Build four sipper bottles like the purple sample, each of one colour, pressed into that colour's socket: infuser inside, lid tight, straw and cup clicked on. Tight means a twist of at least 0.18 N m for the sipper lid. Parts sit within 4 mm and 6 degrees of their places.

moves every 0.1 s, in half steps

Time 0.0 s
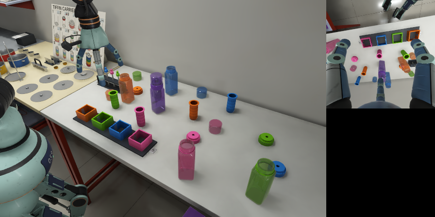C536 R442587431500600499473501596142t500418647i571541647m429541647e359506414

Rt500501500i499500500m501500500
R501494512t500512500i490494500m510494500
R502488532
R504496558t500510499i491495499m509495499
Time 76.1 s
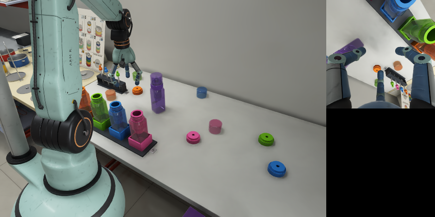C536 R454620473499600500408500540077t500453646i540523646m460523646e439510398

R491536598502474500500
R493538597502472500500
R497538597502472500500
R501540599502472500500
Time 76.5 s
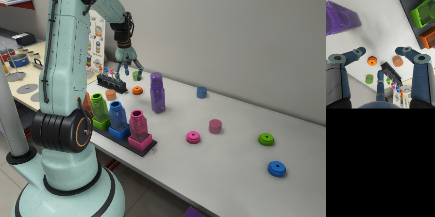C536 R452628494500600499402500520077t500453646i540523646m460523646e442519417

R505542600502472500500
R507542598502472500500
R509546596502472500500
R512554585502472500500
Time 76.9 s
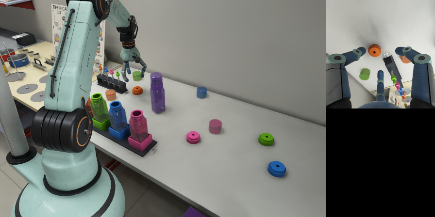C536 R453637515500600499400500499077t500453646i540523646m460523646e443533436

R514560571504474500500
R511564543504486500500
R506562515502496500500
R502540502
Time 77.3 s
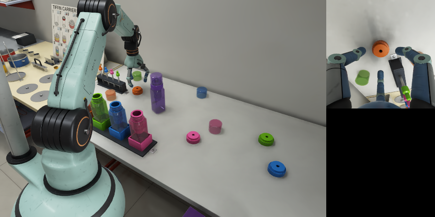C536 R454650522500600499401500489077t500453646i540523646m460523646e445546446

hold
R502500500
hold
R500504500
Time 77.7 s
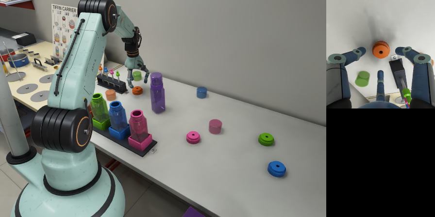C536 R454651522500600500401500489077t500453646i540523646m460523646e445546446

R502526498
R502546498
R502552500
R500548500
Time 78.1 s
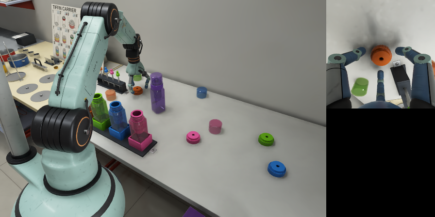C536 R455660522500600500401500489077t500453646i540523646m460523646e446550448

R500526500
R500508498
hold
R500500500
Rt500506500i495497500m505497500
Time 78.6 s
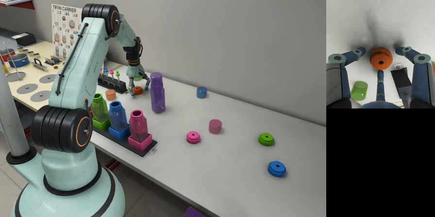C536 R455662522500600500401500489077t500453646i540523646m460523646e446551449

Rt500512500i490494500m510494500
Rt500512500i490494500m510494500
Rt500512500i490494500m510494500
Rt500501500i499499500m501499500
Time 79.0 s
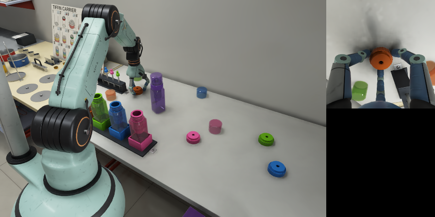C536 R455662522500600500401500489054t500466646i531518646m470517646e446552449

Rt500504498i494496498m506497498
Rt500509497i487493496m513493496
Rt500513496i483491494m516491494
R500494500
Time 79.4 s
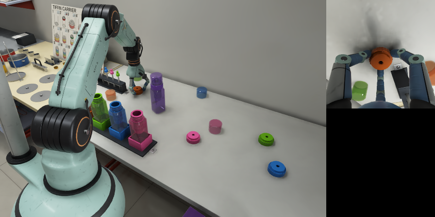C536 R455662522500600500401500489050t500468646i529517646m471516646e446551449

R500470500
R500440500
R500418498
R496406496500496500500
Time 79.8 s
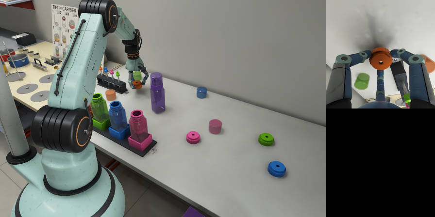C536 R455650522500600500401500489050t500468646i529517646m471516646e445546446

R478416480500476500500
R457430461500456500500
R444440446500448500500
R437448441498446500500
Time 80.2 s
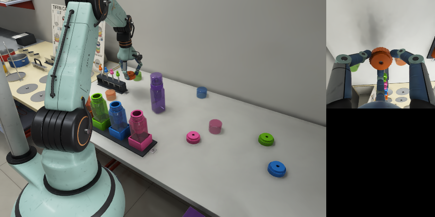C536 R447634514500600501407501463050t500468646i529517646m471516646e441533436

R433454437498444500500
R433458437498446500500
R430458435498446500500
R430460435498446500500
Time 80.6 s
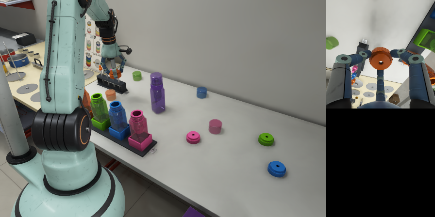C536 R432624500501600501430501428050t500468646i529517646m471516646e435521422

R430462435498446502500
R430464435498446502500
R430464435498446500500
R430466435498446500500
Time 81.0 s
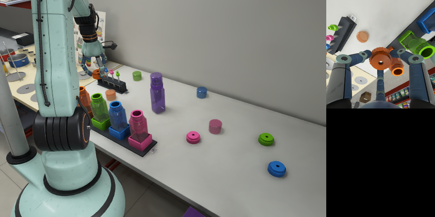C536 R417616486501600500465501406050t500468646i529517646m471516646e431513409

R428472434500446502500
R430478435500446502500
R444494448498450500500
R462512466498456500500
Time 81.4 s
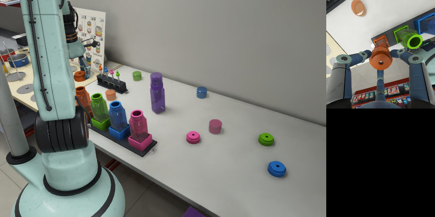C536 R403612472501600501504501400050t500468646i529517646m471516646e429509398

R480512484498474502500
hold
hold
hold
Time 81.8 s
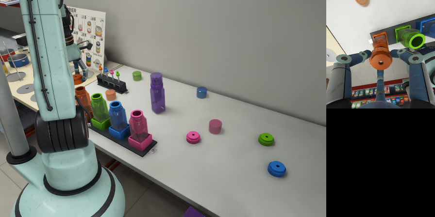C536 R401613470500600500516500401050t500468646i529517646m471516646e429509398

R500526500
R502548500
R502544500
R500528500
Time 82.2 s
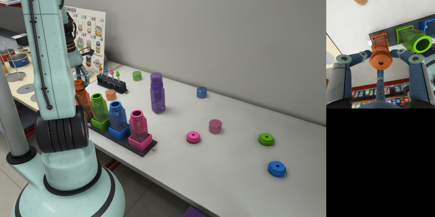C536 R401621470500600500515500401050t500468646i529517646m471516646e428510401

R500522500
R500520500
R500514500
Rm514493497
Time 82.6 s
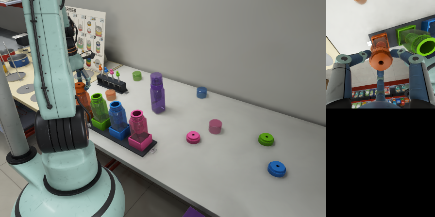C536 R401624470499600500515500401050t500468646i530516646m472516644e428511403

hold
hold
R500508500500548498500
R500510500500598498500
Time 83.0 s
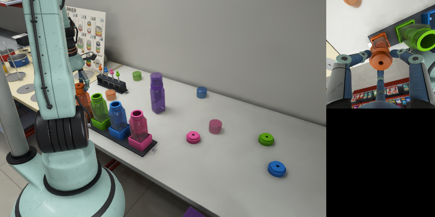C536 R401625470499600500491500400050t500468646i529517646m470517646e428511403

R500506500500618498500
R500502500500618498500t500510497i486491495m517492495
R500502500498620498500
R500502500498618500500
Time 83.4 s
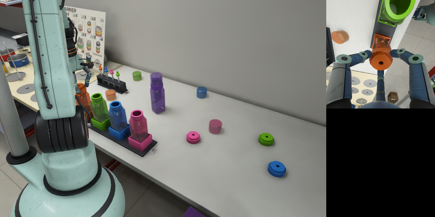C536 R401625469500600500417500445050t500468646i529516646m471517646e428511404

R500502500500620500500
R500502500500618500500
R500502500500620500500i484492495m515491495
R500502500498620500500
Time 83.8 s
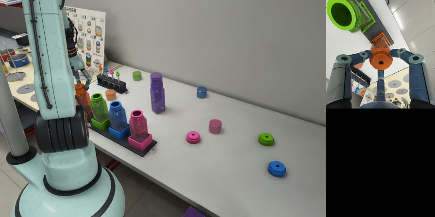C536 R401625469500600500405500531050t500468646i530516646m472517646e428511403

R500502502498620500500
R500502502500618500500
R500502502500618500500
R500502500498618500500i483493494m514491495
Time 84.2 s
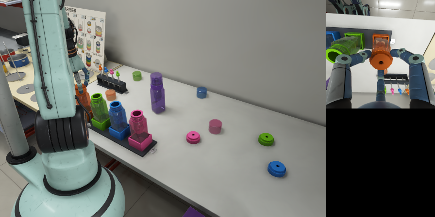C536 R401625469500600500464500593050t500468646i530516646m472517646e428511404

R500502500498620500500
R500502500500620498500
R500502500500620498500
R500504502500618500500
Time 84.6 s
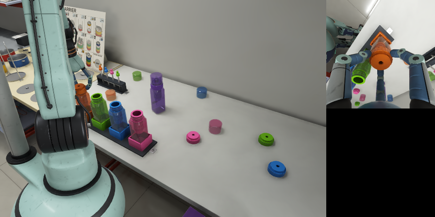C536 R400625469500600500550500586050t500468646i529516646m471516646e427511404

R500502502500618500500
R502502502500618500500
R502502500500620500500
R500502500500618500500
